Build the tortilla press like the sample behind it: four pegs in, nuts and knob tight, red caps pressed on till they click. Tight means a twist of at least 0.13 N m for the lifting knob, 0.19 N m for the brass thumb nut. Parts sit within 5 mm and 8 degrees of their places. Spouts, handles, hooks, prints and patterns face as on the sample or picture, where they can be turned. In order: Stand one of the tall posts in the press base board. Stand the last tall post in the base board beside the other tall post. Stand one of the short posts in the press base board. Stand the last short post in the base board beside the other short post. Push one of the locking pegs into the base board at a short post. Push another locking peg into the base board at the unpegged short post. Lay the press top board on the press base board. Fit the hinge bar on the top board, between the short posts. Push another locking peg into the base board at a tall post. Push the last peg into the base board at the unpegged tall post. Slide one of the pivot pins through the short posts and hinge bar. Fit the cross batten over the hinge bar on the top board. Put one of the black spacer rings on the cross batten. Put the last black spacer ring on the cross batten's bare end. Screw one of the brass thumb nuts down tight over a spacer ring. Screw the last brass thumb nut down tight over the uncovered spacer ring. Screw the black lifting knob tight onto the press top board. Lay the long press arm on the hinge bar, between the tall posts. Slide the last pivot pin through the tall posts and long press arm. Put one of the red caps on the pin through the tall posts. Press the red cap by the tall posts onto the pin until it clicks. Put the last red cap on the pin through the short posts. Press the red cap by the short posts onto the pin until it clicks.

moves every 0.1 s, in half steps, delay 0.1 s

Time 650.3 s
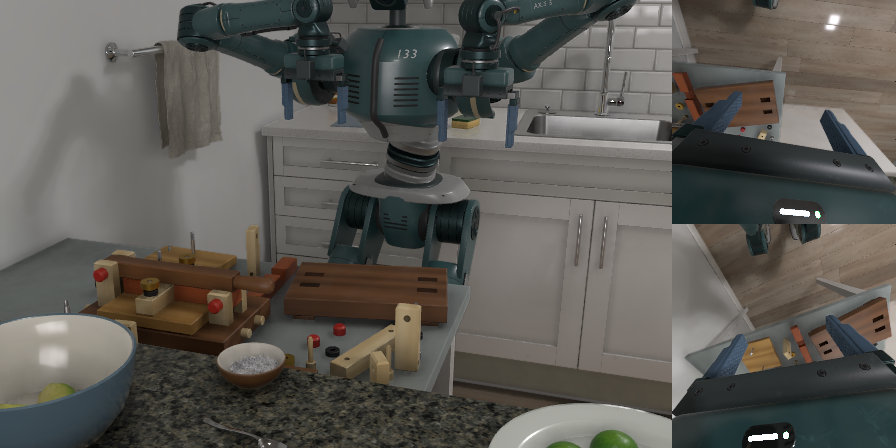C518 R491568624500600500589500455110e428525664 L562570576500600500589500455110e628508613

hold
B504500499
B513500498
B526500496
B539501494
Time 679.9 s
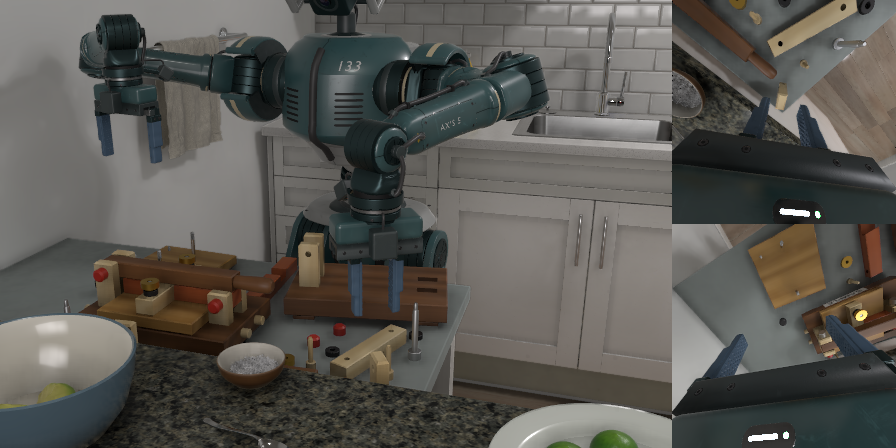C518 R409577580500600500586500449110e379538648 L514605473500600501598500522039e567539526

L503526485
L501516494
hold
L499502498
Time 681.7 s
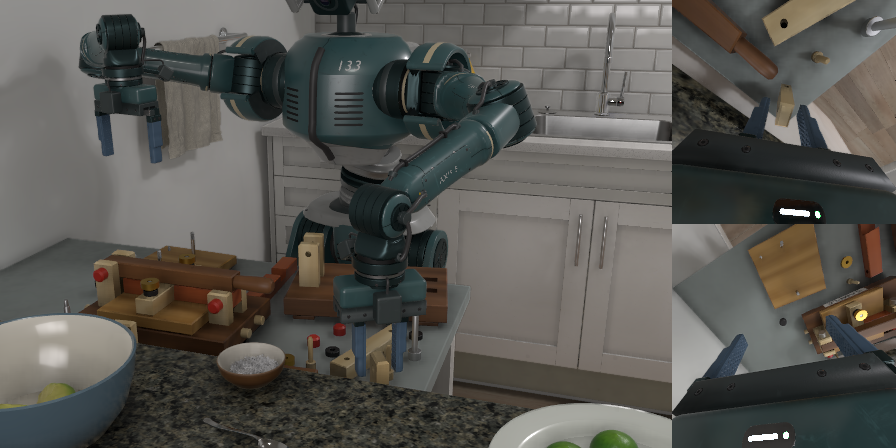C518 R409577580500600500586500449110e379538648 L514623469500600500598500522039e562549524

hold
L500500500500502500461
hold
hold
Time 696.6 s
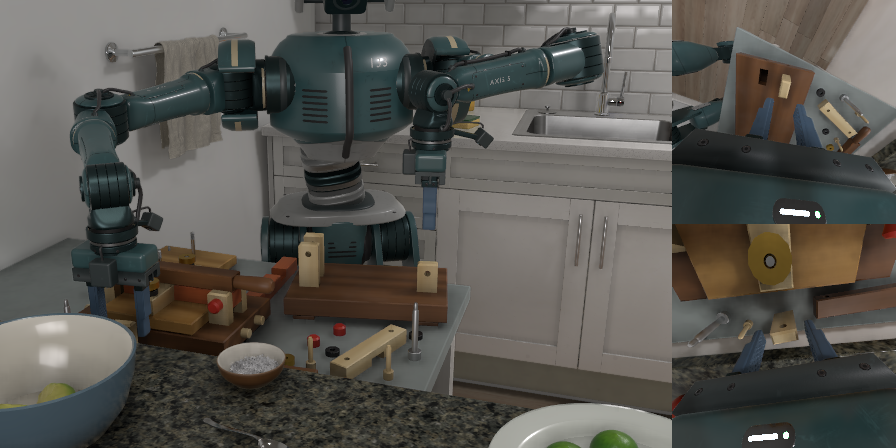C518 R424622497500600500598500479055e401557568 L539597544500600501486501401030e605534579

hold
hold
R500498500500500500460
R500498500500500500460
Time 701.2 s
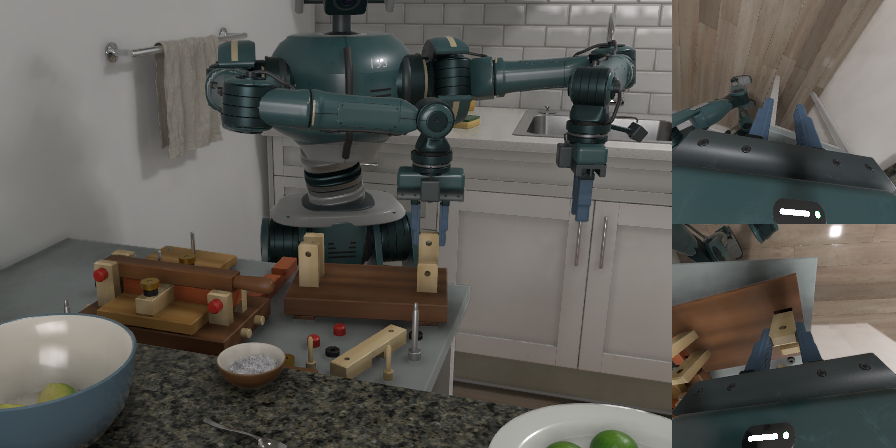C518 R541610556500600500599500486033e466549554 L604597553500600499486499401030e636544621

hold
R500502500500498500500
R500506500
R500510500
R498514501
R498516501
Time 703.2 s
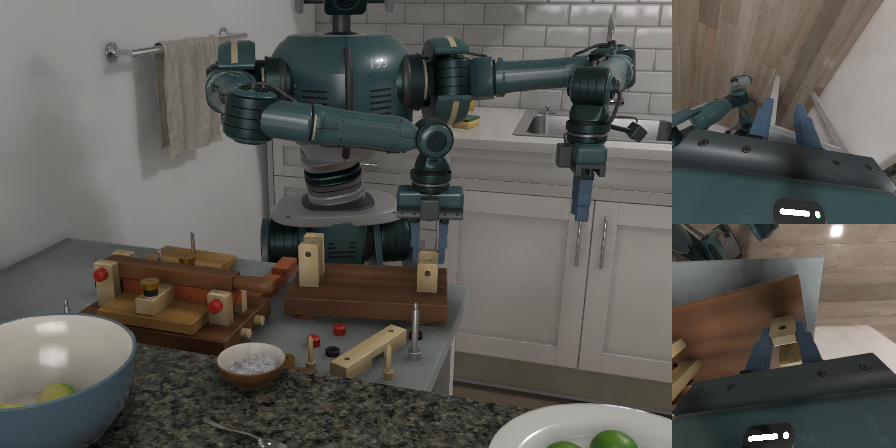C518 R541619556500600500599500487033e467554554 L604597553500600499486499401030e636543621

hold
R498520501501498502500
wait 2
R498510501500500500500
R500502500500500500513
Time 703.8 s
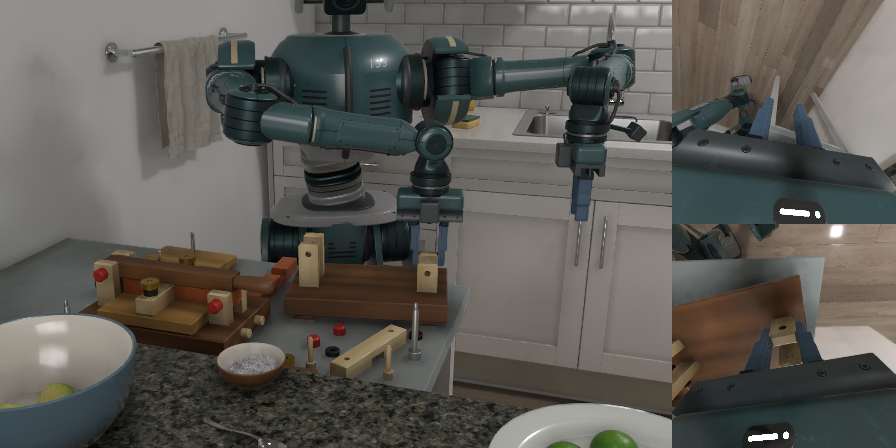C518 R541619556500600500599500488033e467554554 L604597553500600499486499401030e636543621

hold
R500500500
hold
hold
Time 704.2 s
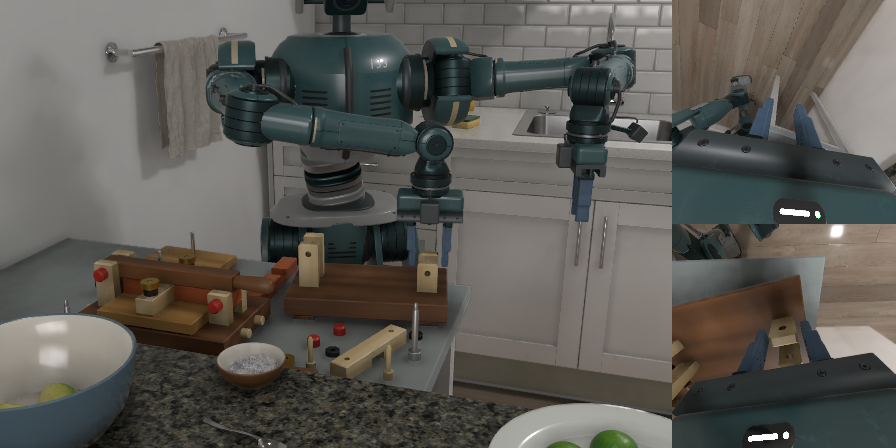C518 R541620556500600500599500488046e467554554 L604597553500600499486499401030e636544621

hold
R500476500
R497452500500500500481
R482430499
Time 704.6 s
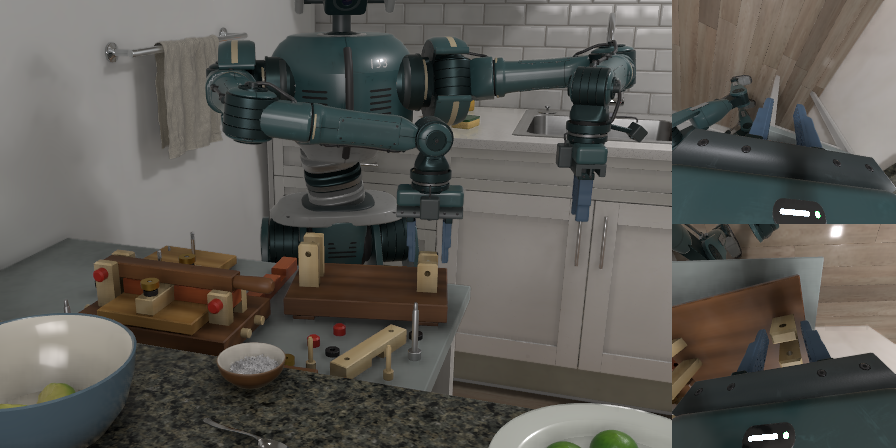C518 R541614556500600500599500488044e466551554 L604597553500600499486499401030e636543621

R460424498500502500500
R432434498500506500500
R409452498500510500500
R395470496500512500500e396474498
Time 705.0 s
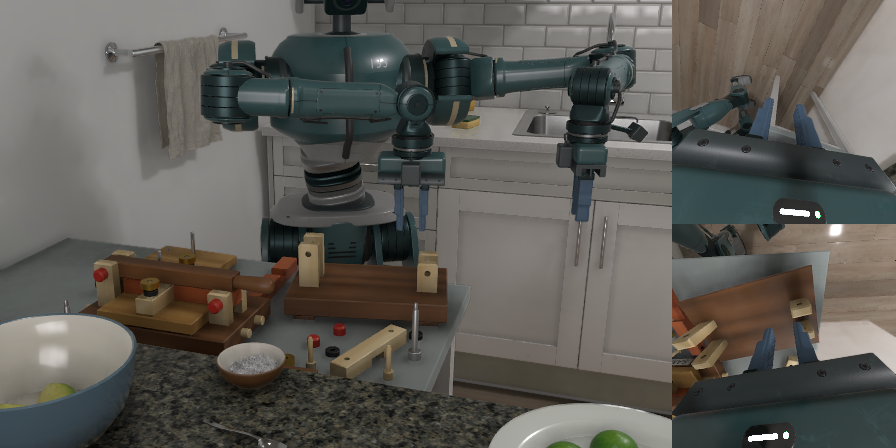C518 R531602556501600499599499485027e458545553 L604597553500600499486499401030e636543621

R389480496501512502500
R387490495501514502500
R386496498501514502500
R386500498501514502500
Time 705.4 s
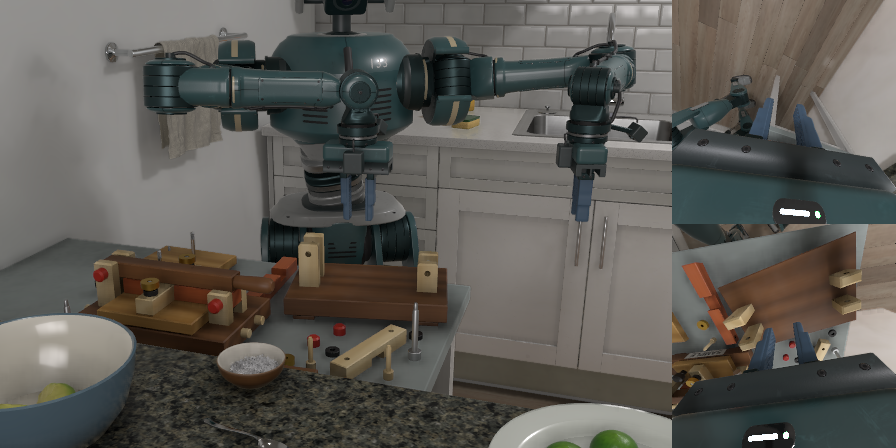C518 R505598555501600499597499474027e429542555 L604597553500600499486499401030e636543621

R388502497501514502500
R387504495501514502500
R387508495501514502500
R389514496500512500500e403510564
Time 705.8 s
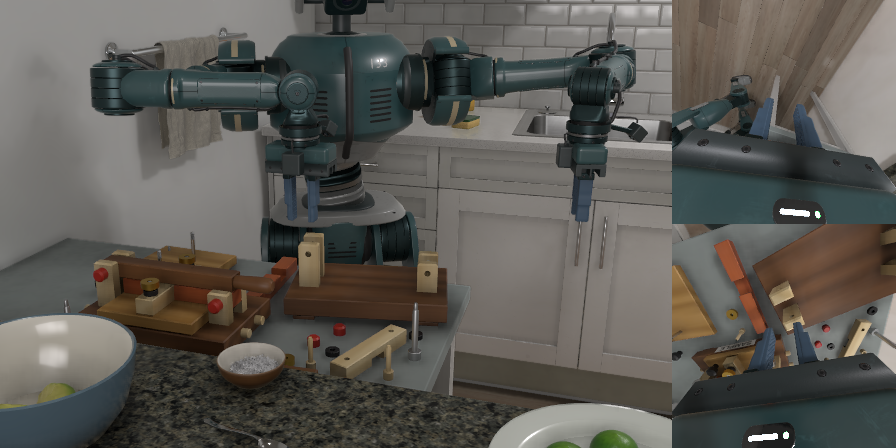C518 R484598554500600500594499466027e411543561 L604597553500600499486499401030e636543621

R391522497500512500500e409510572
R395532496501512502500
R402544496501510502500
R425554498500506500500
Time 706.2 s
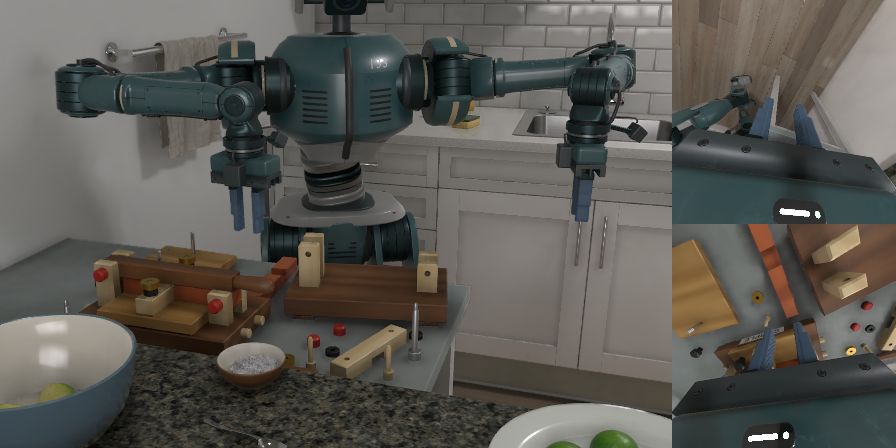C518 R461604554501600500591499458027e391546576 L604597553500600499486499401030e636544621

R450556498498504501500
R474544500
R492530499
R497516500
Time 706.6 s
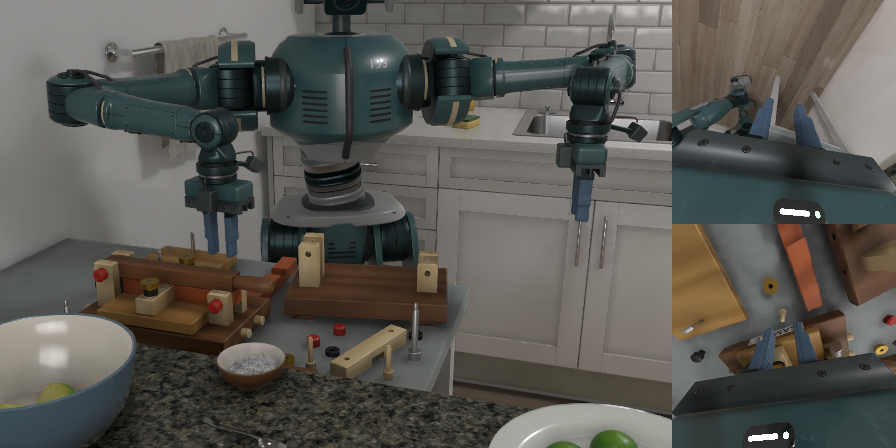C518 R452614553500600499590500456027e384551586 L604597553500600499486499401030e636544621

R500508500
hold
hold
hold
R500510500
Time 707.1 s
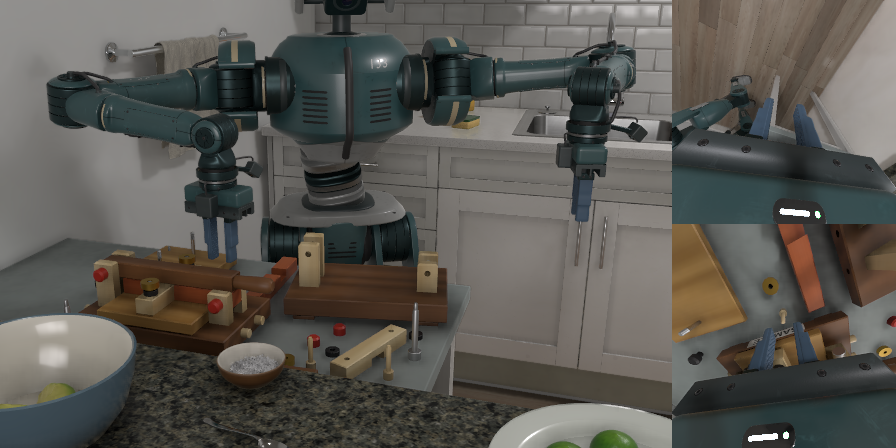C518 R452616553500600499590500456027e384552586 L604597553500600499486499401030e636544621

R498524501
R498534501
R498538501
R500532500
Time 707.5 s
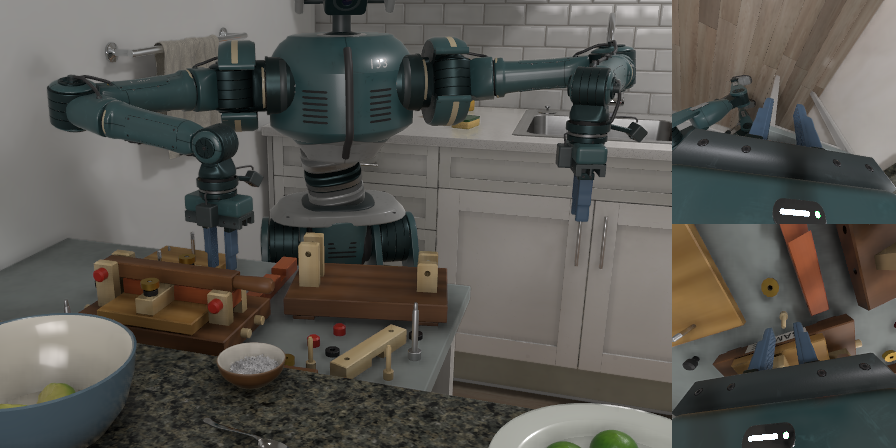C518 R451621554500600499590500456027e384553585 L604597553500600499486499401030e636544621

R500524500
R500516500
R500512500
R500506500
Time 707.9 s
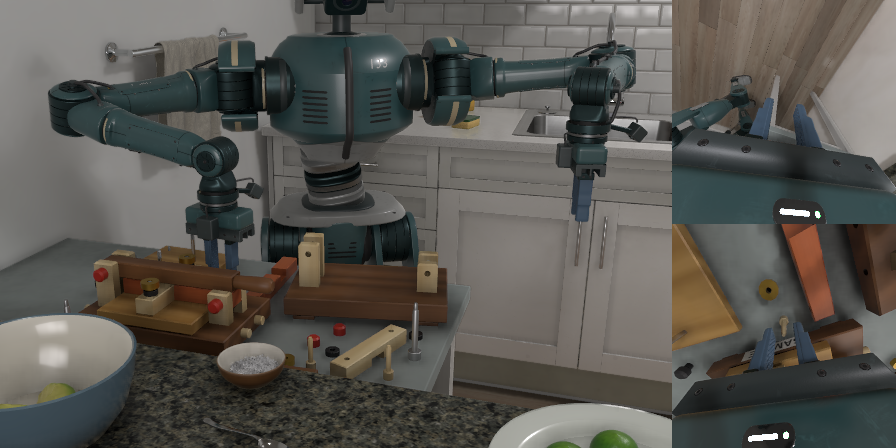C518 R451626554500600499590500456027e384555585 L604597553500600499486499401030e636544621

R500504500
hold
R500500500503500500473
hold
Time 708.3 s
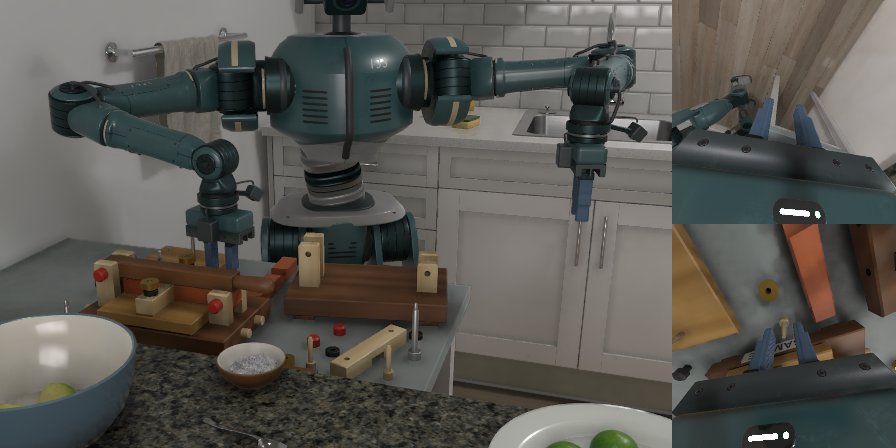C518 R451627554500600500590500456026e384556585 L604597553500600499486499401030e636544621

R500498500500500500500
hold
R500500500
hold
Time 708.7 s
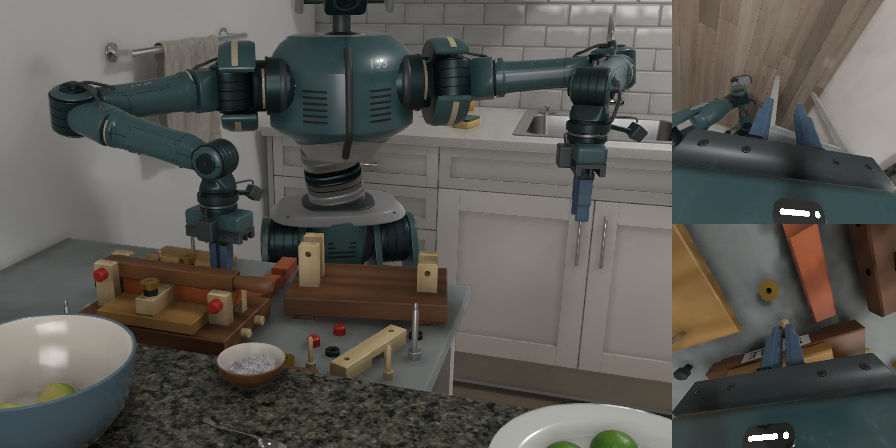C518 R451626554500600500590500455006e384556585 L604597553500600499486499401030e636544621

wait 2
R500488500 L480496500498512504500
R500472500 L457494501495526509500
R502458499500502497500 L434490501490542513500e499492498
R503452498503506495500 L419488500487552516500
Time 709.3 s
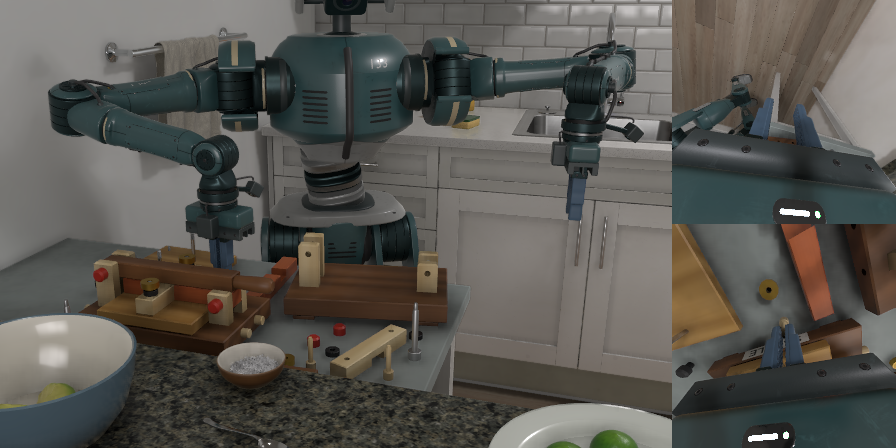C518 R451624554500600500590500455006e384555585 L600597553497600497478497403030e636544621

R505452496507510489500 L409484498485558517500
R506458495510514484500e488486514 L405486499482560516500
R509464495511516481500e490488516 L403484500480560516500
R509468495511516481500e492492516 L403482500477560516500
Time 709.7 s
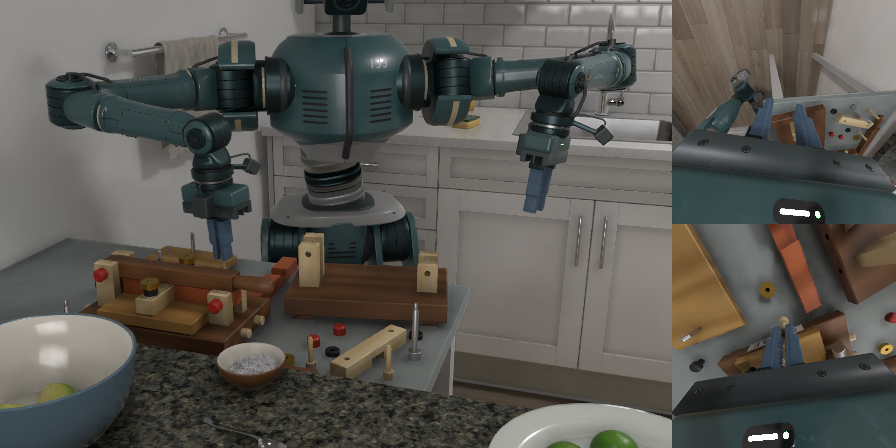C518 R452614553507600504586496450006e383552587 L582594553483598491442483420030e635542618

R508470497511516481500e491498515 L403484500474560515500
R509470495514516482500e491494515 L403484500471560512500
R509472495514516482500e495496509 L403482500469558512500
R508470494515516483500 L403482500467556510500
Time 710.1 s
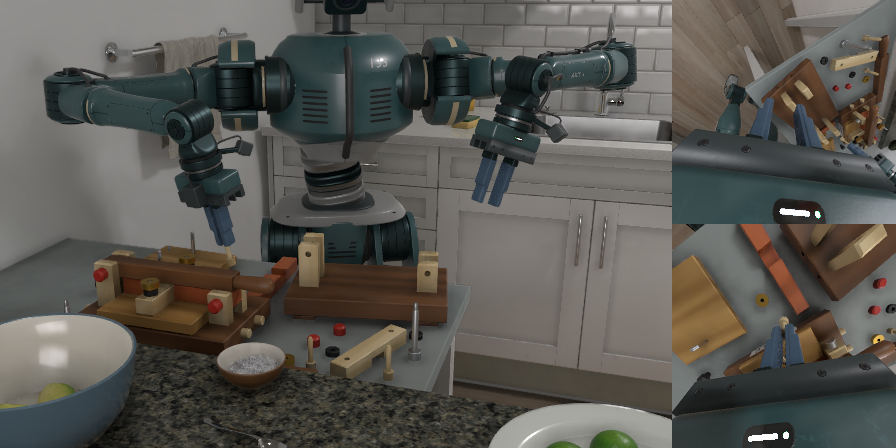C518 R454607552522597511579489439006e381551590 L561590553468593484417464457030e633541613

R509470495516516482500 L405482499465556510500
R511470494516516482500 L405482499463554509500
R509470495515516483500 L403482500461552508500e478494459
R508470494516514485500 L403482500459552507500
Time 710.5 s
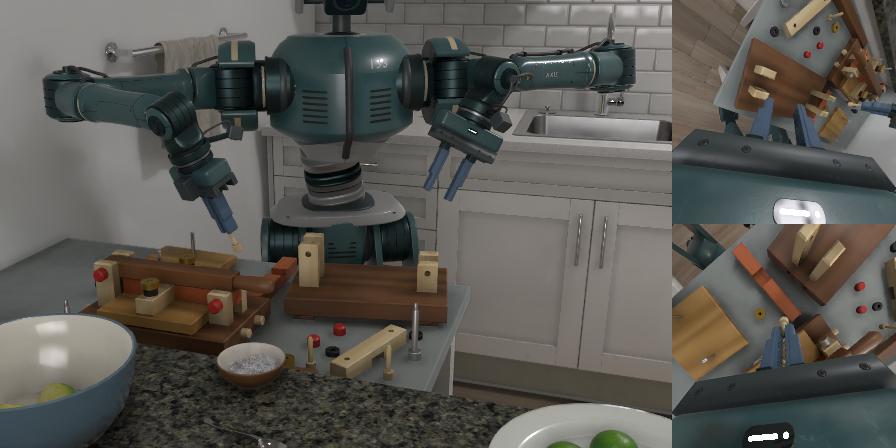C518 R456601551536591518569487429006e380550592 L541586553454586477412454504030e630542605

R508468494518514484500 L404480502455550505500
R509470493518514484500 L404482502455548505500
R509470493518514484500 L405480499452546504500
R511468494518514484500 L405480499451544503500e456496448
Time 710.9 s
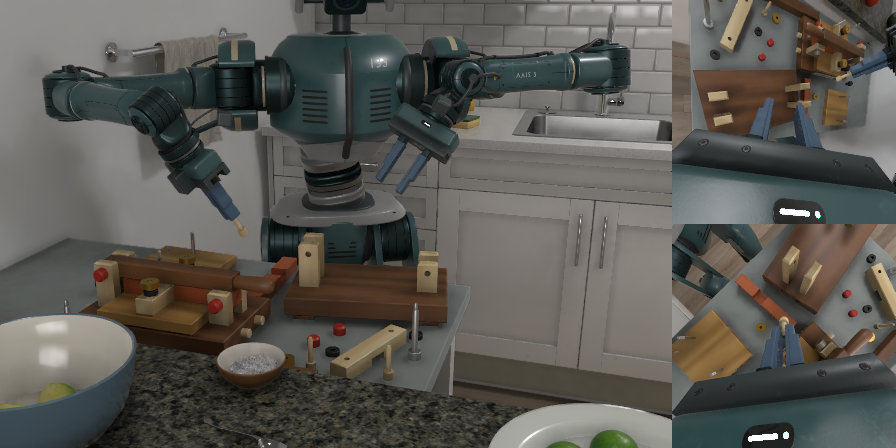C518 R458594550549584524560488421006e380550592 L520583553441576471423459549030e623541595

R509468493519512485500 L404480502448542502500e449492448
R508468494519512485500 L402480501450540501500
R509466493520512484500 L395484499454534500500
R508464491520512487500 L389488496462526500500
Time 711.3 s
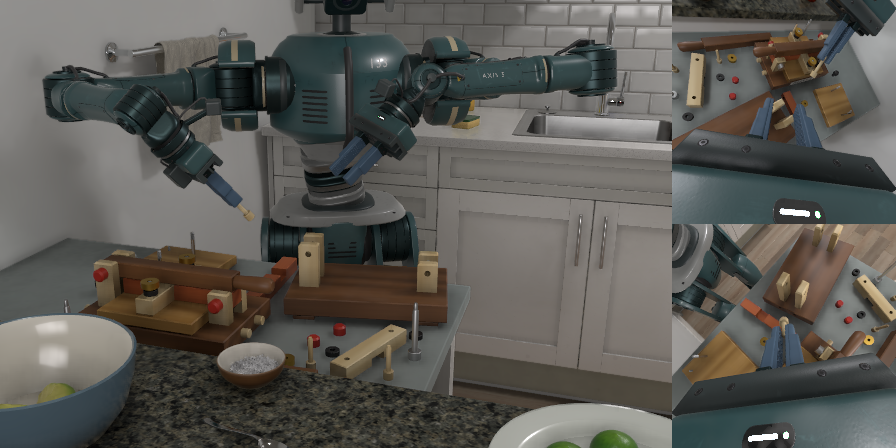C518 R460587548560574530551493414006e380550591 L500578554430563466444483581030e612540584

R508464491515508490500 L400496492476516501500
R508464491509506493500 L419504490488506501500
R507472492 L447508491
R505482493 L468510492
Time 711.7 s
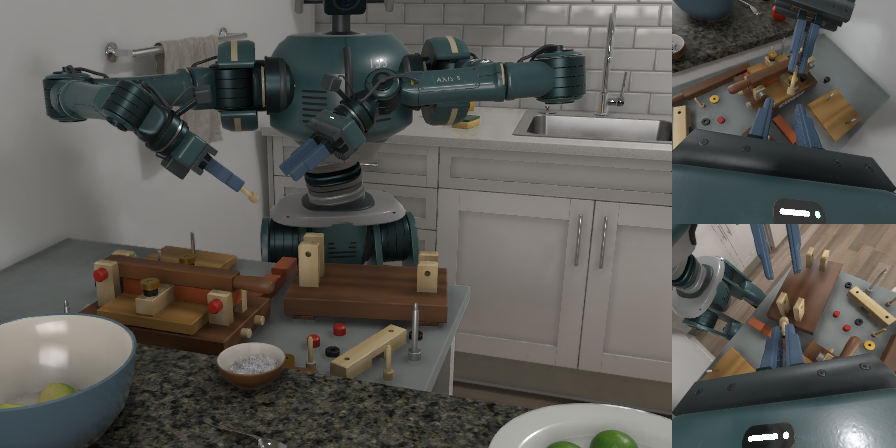C518 R462580547568565534545499411006e381550590 L479577553425556464456500590030e595542572

R503492498 L485508494500500500500
R502496499 L495504497
hold
hold
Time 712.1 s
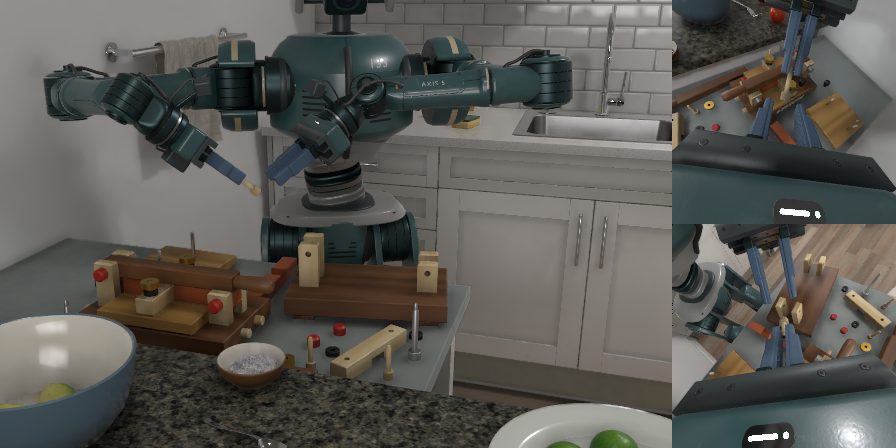C518 R462577546569565533544499410006e382550589 L474579551425556464456500590030e590543570

hold
L495508497
L488514494
L482520494
L482518494
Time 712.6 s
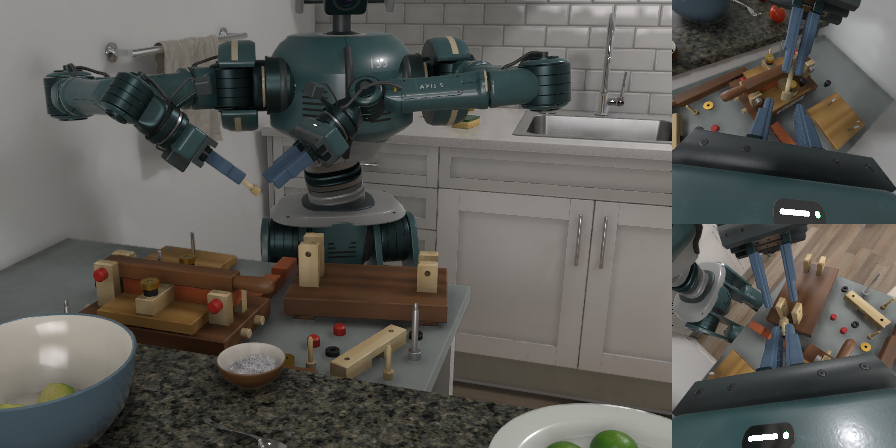C518 R462577546569565533544499410006e382550589 L473580551426556463456500590030e589544569

L481518492
L481516492
L484512492
L491508495
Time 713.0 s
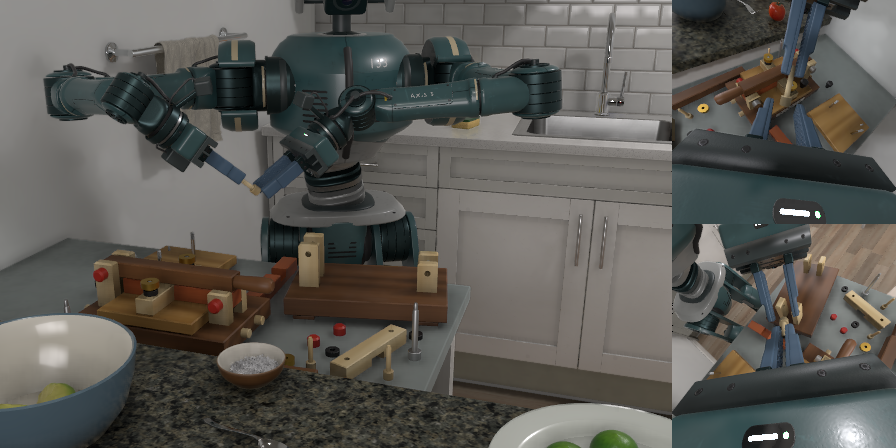C518 R462577546568565533544499410006e382550589 L469584549426556464456500590030e584547567

L495504497
hold
hold
L500500500500500500471
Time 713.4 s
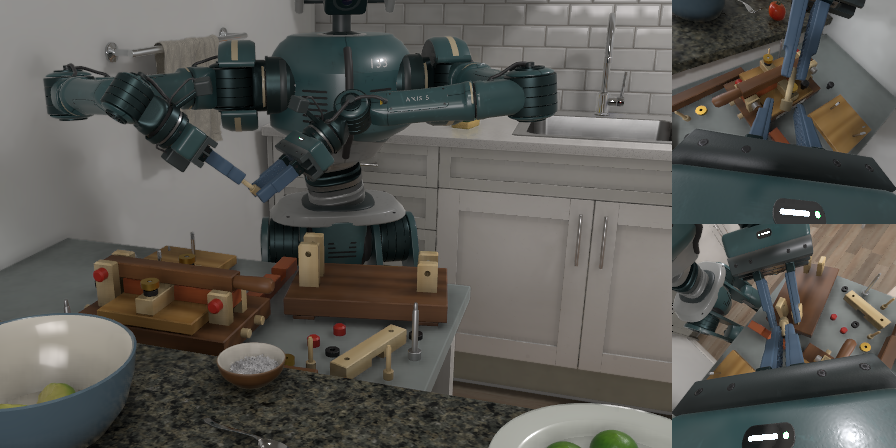C518 R462577546569565533544499410006e382550589 L468585548426556464456500590030e583547567

hold
hold
hold
hold
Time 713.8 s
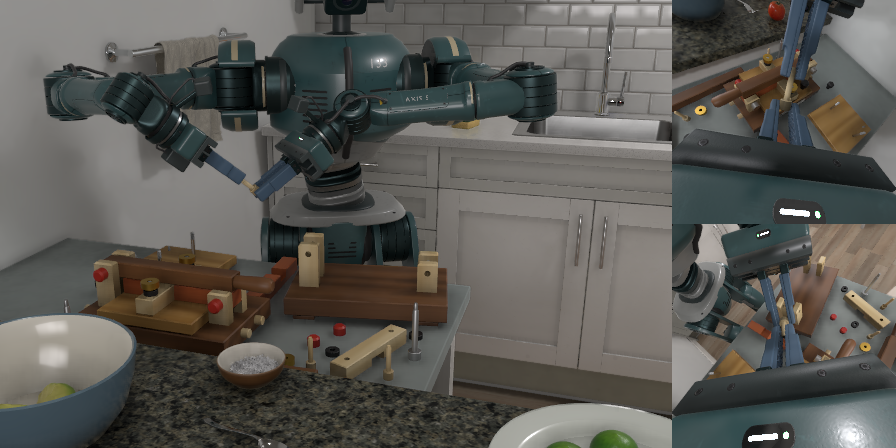C518 R462577546569565533544499410006e382550589 L467585548425556464456500590014e583547567

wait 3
R498500501501500502522
hold
R500500500
hold
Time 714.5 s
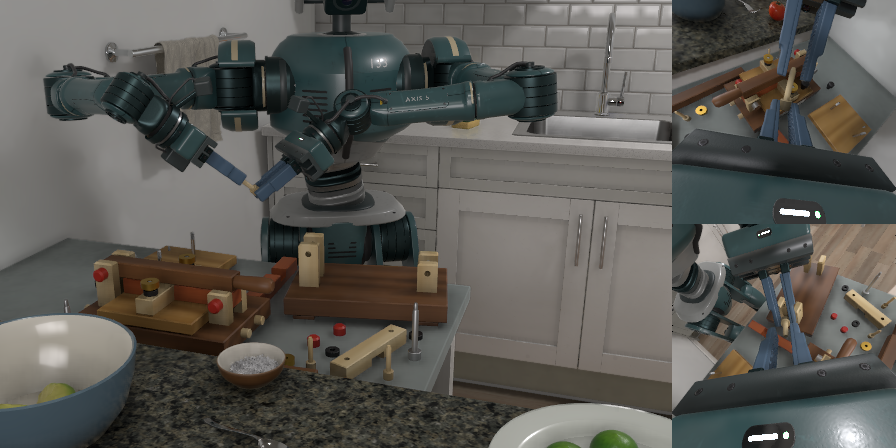C518 R462577546568565533544500410023e382550589 L468585548426556464456500590014e583547567

hold
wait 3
R495494497 L524506511503498500500
R488488494 L549514520507494502500
R480482491 L573518521523484507500
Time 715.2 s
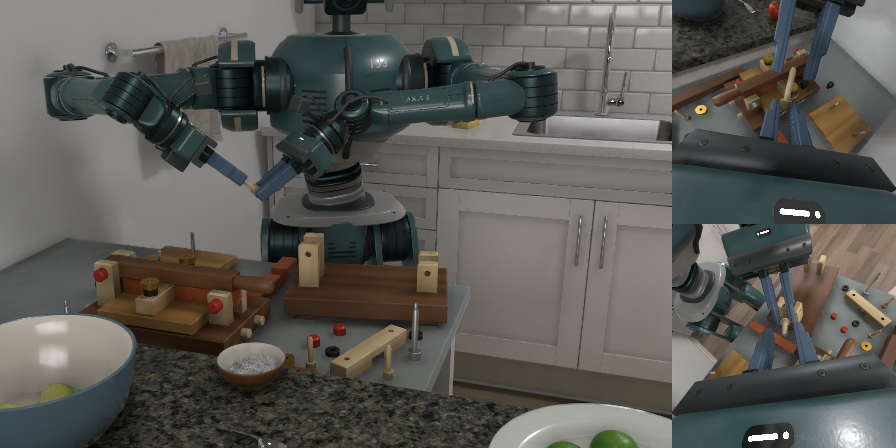C518 R462577545568565533544500410028e382549589 L469585549426556464456499590014e585548568

R477482490 L582518517543472512500
R484496500 L580516511556460517500
R499516511501502504500 L569514507563452519500
R508530517499504508500 L559512504567450521500
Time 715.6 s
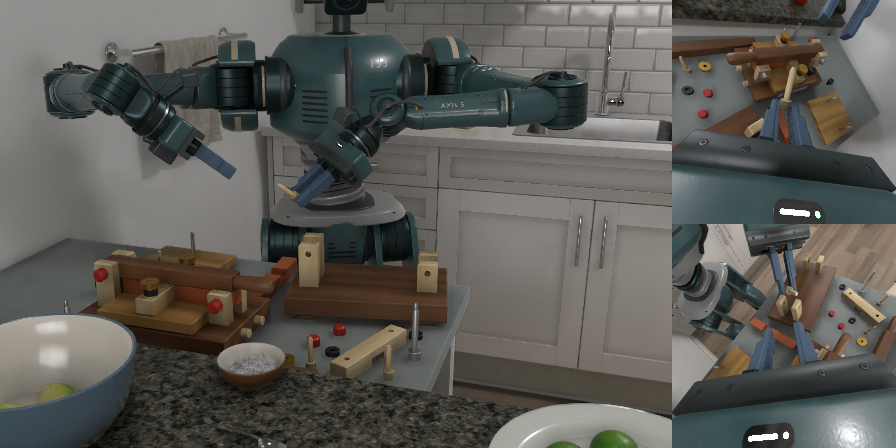C518 R458574544568565533544500410028e381549590 L485589552428560465441472576014e600553574

R514532517499508511500 L551512503569448519500
R514532517500508513500 L548510503566446516500
R515530516500508513500 L547510501564444516500
R514528514500510513500 L548510500564442516500
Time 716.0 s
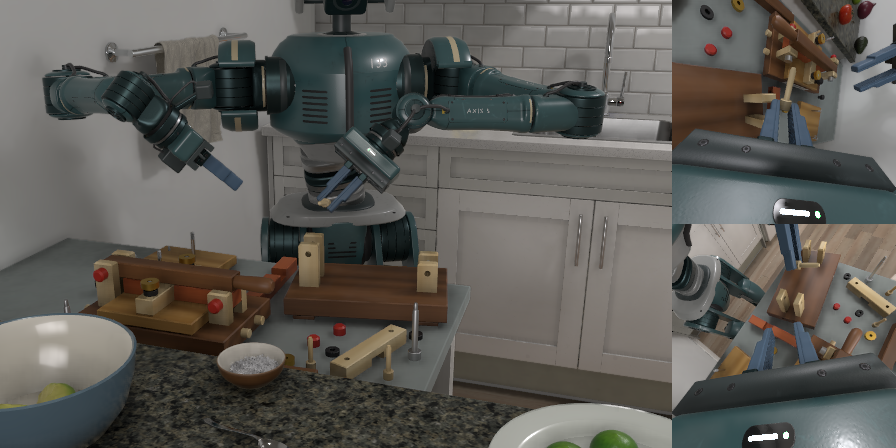C518 R460580548565570530540503408028e380550592 L497591553432566469427437526014e609558580

R514528514498510514500e498492507 L547510498564442516500
R513528513498510514500 L547508498562440514500
R513526513498510514500 L548508500561438513500
R516526513498512514500 L548508500561438513500
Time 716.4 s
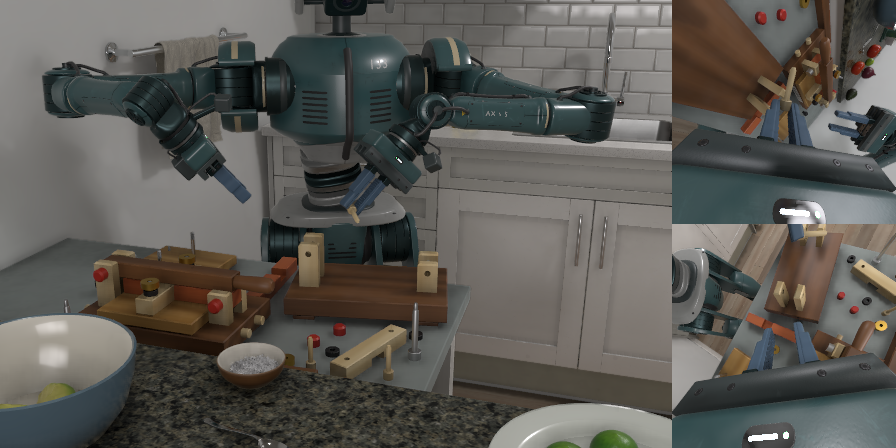C518 R463587551559577525533506406028e380549592 L507594553436572473437431465014e615561586

R516528513497512512500 L548510500560436511500
R514528514499510511500 L547510498559436510500
R513528513499510511500 L547510498559434510500e521492524
R513528513497512512500 L548510500556432509500
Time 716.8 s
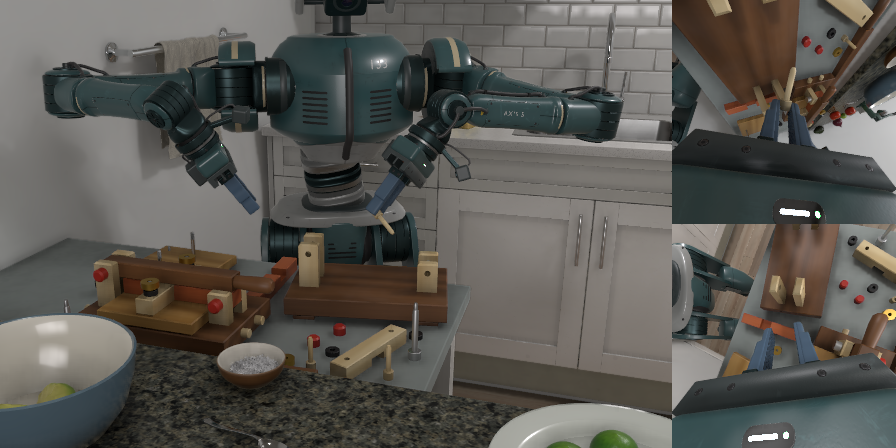C518 R466592554554582520524507403028e380549592 L517595553441578478471454416014e620561591

R514528514498512514500 L548508500555432508500
R514528514498510514500 L548508500553432506500
R514526512497510512500 L548510500552430505500
R513528513496512511500 L548510500552428505500
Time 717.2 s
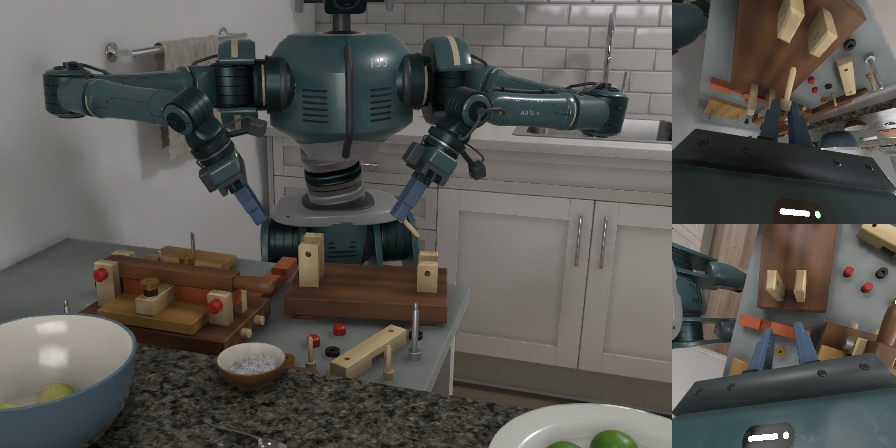C518 R469598556547587514516508402028e381548590 L528597553446582482520492402014e624560596

R513528513497512512500 L548508500551428503500
R513528513497512512500 L548508500548428503500e512486519
R511528511497512512500 L548508500547426501500
R510530513496512511500 L548510500547426501500
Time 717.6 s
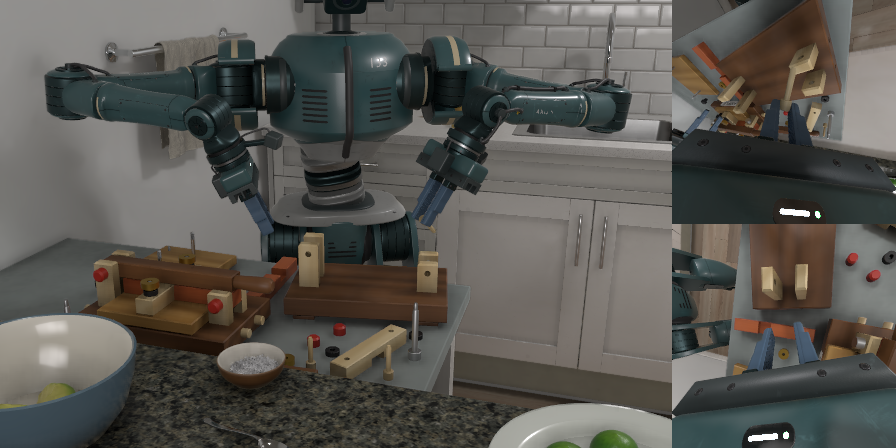C518 R472604559540591508506506400028e383549587 L538599553452587487565525429014e627558601

R511530511496512511500 L548510500546424500500
R511530511496512511500 L550512499544424498500
R511530511496512511500 L548512500543422497500
R510530510496512511500 L547514501540422496500
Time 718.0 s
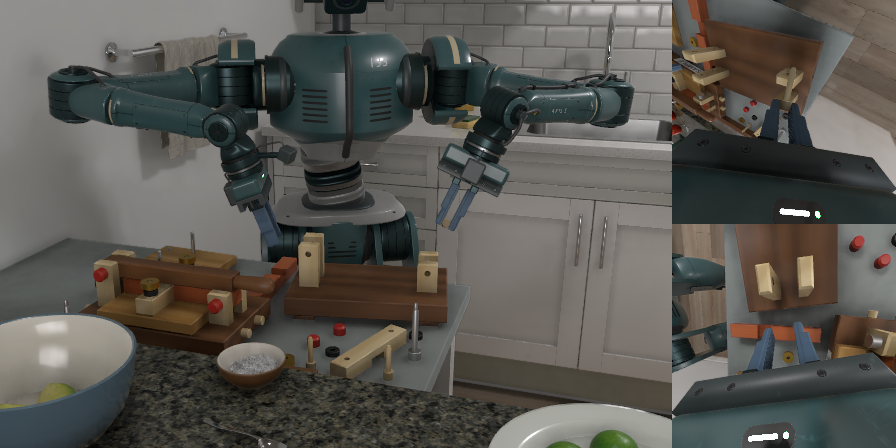C518 R474611561532595503497504400028e385549583 L548601553458590492590540484014e630557605

R510534510497510510500 L546516500539422495500e507492512
R510536510498508507500 L546520500539422495500e506492511
R509538508497506505500 L543524499536420494500e506492511
R506534508498504504500 L537532501535420493500
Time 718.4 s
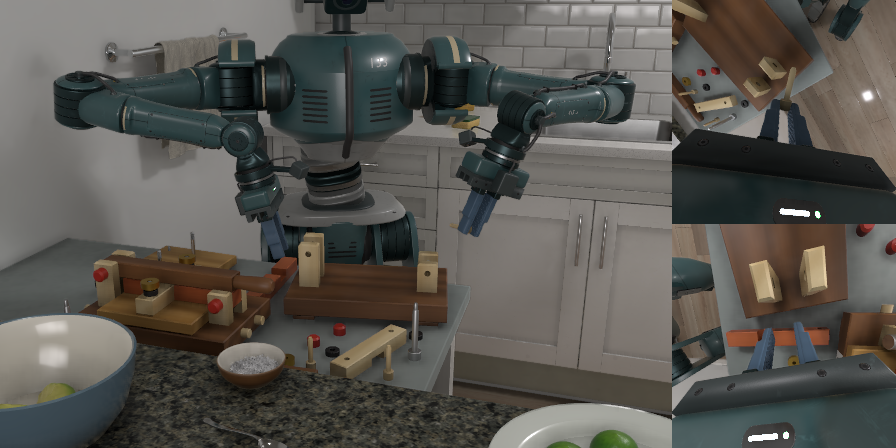C518 R477618563526597498489501401028e389551578 L558605553464593497582533547014e631556607

R505528506 L528540500534420491500
R502520503 L517558502533420490500
R500514500 L507572502530424489500
L501578502521442491500
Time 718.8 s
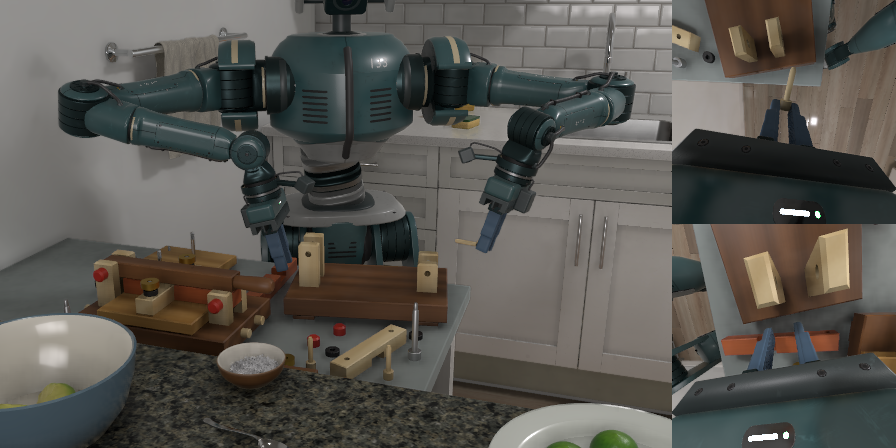C518 R478624565524597497487500401028e392554576 L564613553471596501542512590014e631557607

R500502500 L501576502511464494500
L498558501505484496500
L500536500502494499500
L500518500
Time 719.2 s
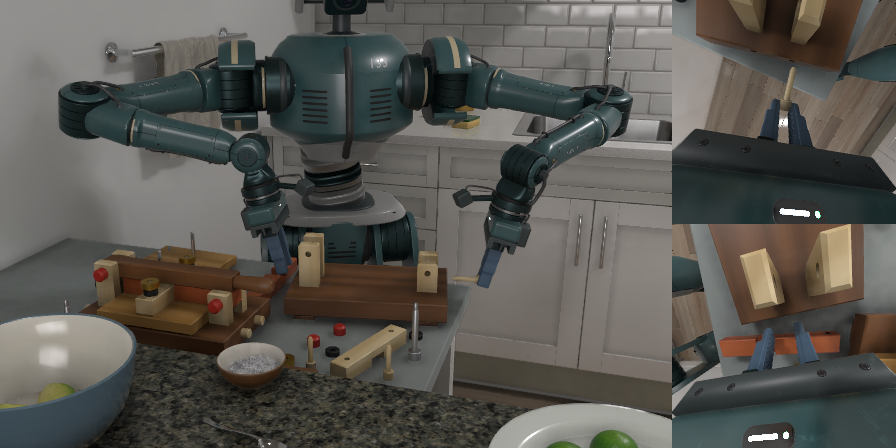C518 R478625564524597497487500401028e392554576 L564629553474597504514500599014e629562605

L500508500
L500502500
hold
hold
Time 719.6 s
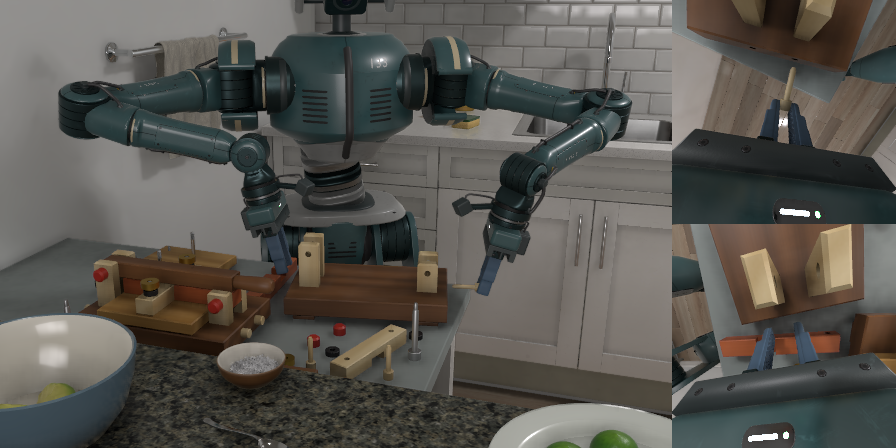C518 R478625565524597497487500401028e392554576 L565631553475597504513500599014e629563605

R500510500
R502520499500502500500 L499500498
R503524500 L496500498500502503500
R504522499 L493500498
R507520499 L492500499
